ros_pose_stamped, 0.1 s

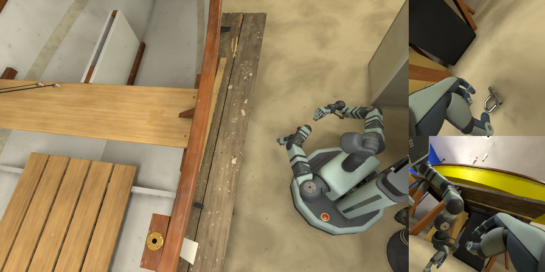R 427 -231 203, -1 91 -42, 38 39 84, 5, tips 12 27 104, 13 52 105, 6 36 62, -8 33 55. L 468 -2 40, 0 2 -100, -70 -72 -1, 30, tips 13 -10 91, 13 -68 91, 5 -36 62, -9 -34 55. Camera 6 592 1917, 43 -8 -90, -55 -81 -19
right_pose: {position: {x: 0.4272, y: -0.2307, z: 0.2031}, orientation: {x: -0.159, y: -0.828, z: -0.527, w: 0.107}}
right_gripper: {position: 0.0049}
right_thumb: {thumb_x: 0.0125, thumb_y: 0.0268, thumb_z: 0.1043}
right_index: {index_x: 0.0130, index_y: 0.0524, index_z: 0.1054}
right_middle: {middle_x: 0.0056, middle_y: 0.0362, middle_z: 0.0625}
right_ring: {ring_x: -0.0083, ring_y: 0.0335, ring_z: 0.0551}
left_pose: {position: {x: 0.4683, y: -0.0016, z: 0.0398}, orientation: {x: -0.927, y: 0.376, z: 0.004, w: 0.007}}
left_gripper: {position: 0.0297}
left_thumb: {thumb_x: 0.0133, thumb_y: -0.0100, thumb_z: 0.0910}
left_index: {index_x: 0.0132, index_y: -0.0683, index_z: 0.0910}
left_middle: {middle_x: 0.0047, middle_y: -0.0363, middle_z: 0.0620}
left_ring: {ring_x: -0.0087, ring_y: -0.0342, ring_z: 0.0550}

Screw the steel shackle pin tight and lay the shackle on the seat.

right_pose: {position: {x: 0.4271, y: -0.2307, z: 0.2027}, orientation: {x: -0.159, y: -0.828, z: -0.527, w: 0.107}}
right_gripper: {position: 0.0052}
right_thumb: {thumb_x: 0.0125, thumb_y: 0.0269, thumb_z: 0.1044}
right_index: {index_x: 0.0125, index_y: 0.0518, index_z: 0.1055}
right_middle: {middle_x: 0.0055, middle_y: 0.0362, middle_z: 0.0622}
right_ring: {ring_x: -0.0083, ring_y: 0.0337, ring_z: 0.0548}
left_pose: {position: {x: 0.4685, y: -0.0011, z: 0.0376}, orientation: {x: -0.926, y: 0.378, z: 0.005, w: 0.007}}
left_gripper: {position: 0.0298}
left_thumb: {thumb_x: 0.0124, thumb_y: -0.0107, thumb_z: 0.0908}
left_index: {index_x: 0.0131, index_y: -0.0678, index_z: 0.0911}
left_middle: {middle_x: 0.0047, middle_y: -0.0363, middle_z: 0.0621}
left_ring: {ring_x: -0.0082, ring_y: -0.0342, ring_z: 0.0544}
